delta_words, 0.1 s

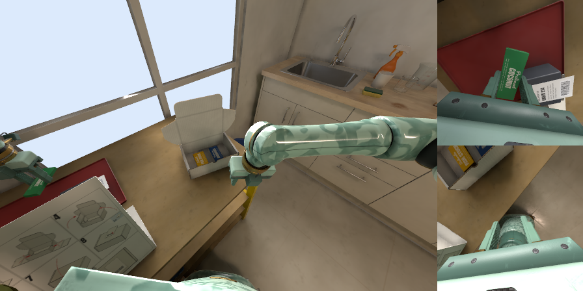R 75 419 241, -12 98 15, 99 11 8, 45. L -623 455 264, -1 100 -1, 98 1 21, 39. Base. Camera 1387, 0 73 69, 100 0 0

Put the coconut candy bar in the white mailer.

R right 0 L right 65 down 1 away 24 tipright 1 close 7 B500500500
